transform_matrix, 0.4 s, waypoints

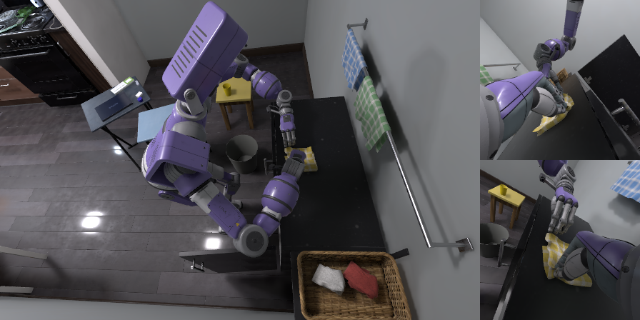R 443 -14 826, 1 9 -100, 33 94 9, 0, tips 13 36 125, 17 50 125, 3 50 126, -12 47 122. L 422 98 835, 9 -56 -82, 0 83 -56, 0, tips 15 -44 124, 22 -51 126, 4 -47 125, -12 -48 121. Base. Camera 349 -537 1750, -14 52 -84, 99 3 -15
right matrix: -0.943 0.333 0.011 0.443 0.332 0.939 0.093 -0.014 0.021 0.091 -0.996 0.826; gripper: 0.000; thumb: 0.013 0.036 0.125; index: 0.017 0.050 0.125; middle: 0.003 0.050 0.126; ring: -0.012 0.047 0.122
left matrix: -0.996 0.001 0.091 0.422 -0.050 0.825 -0.562 0.098 -0.076 -0.565 -0.822 0.835; gripper: 0.000; thumb: 0.015 -0.044 0.124; index: 0.022 -0.051 0.126; middle: 0.004 -0.047 0.125; ring: -0.012 -0.048 0.121
base: 0.000 0.000 0.000

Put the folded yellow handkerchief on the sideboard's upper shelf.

right matrix: -1.000 0.008 0.000 0.438 0.008 0.969 0.248 -0.039 0.002 0.248 -0.969 0.824; thumb: 0.017 0.063 0.114; index: 0.019 0.036 0.120; middle: 0.005 0.043 0.122; ring: -0.012 0.048 0.122
left matrix: -0.996 0.000 0.090 0.422 -0.051 0.826 -0.562 0.080 -0.075 -0.564 -0.822 0.832; thumb: 0.018 -0.064 0.115; index: 0.019 -0.036 0.120; middle: 0.004 -0.040 0.122; ring: -0.012 -0.047 0.121
